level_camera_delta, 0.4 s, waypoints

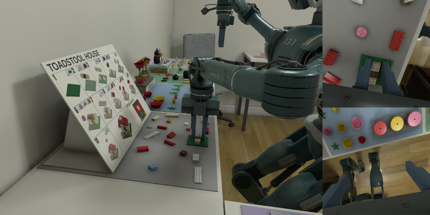R 266 105 1120, 0 100 0, 20 0 98, 110. L 123 344 700, 0 100 0, 98 0 -21, 21. Base. Camera 363, 0 35 94, 100 -1 0

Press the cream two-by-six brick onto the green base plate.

R500500500 L482481542500495500536 B500500500
